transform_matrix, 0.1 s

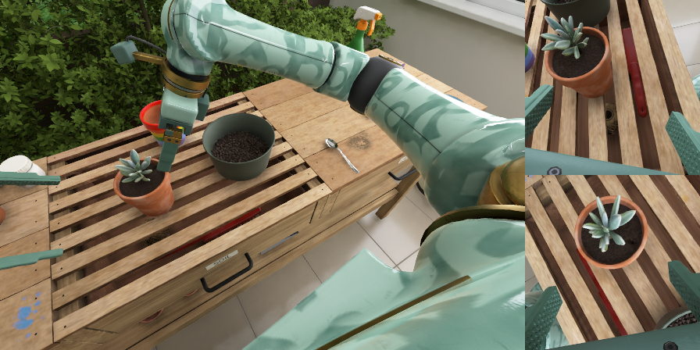R 515 -78 187, 16 45 -88, 91 -40 -4, 104. L 499 133 156, 0 -77 -64, -88 31 -37, 110. Camera 155 -43 498, 50 -35 -79, -58 -82 0
right matrix: 0.373 0.914 0.160 0.515 0.798 -0.404 0.447 -0.078 0.473 -0.039 -0.880 0.187; gripper: 0.104
left matrix: -0.479 -0.878 -0.003 0.499 -0.562 0.309 -0.767 0.133 0.675 -0.366 -0.641 0.156; gripper: 0.110

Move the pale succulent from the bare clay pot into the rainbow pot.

right matrix: 0.318 0.931 0.176 0.525 0.806 -0.364 0.466 -0.073 0.498 -0.006 -0.867 0.185
left matrix: -0.324 -0.946 -0.007 0.513 -0.499 0.177 -0.848 0.145 0.804 -0.271 -0.529 0.166
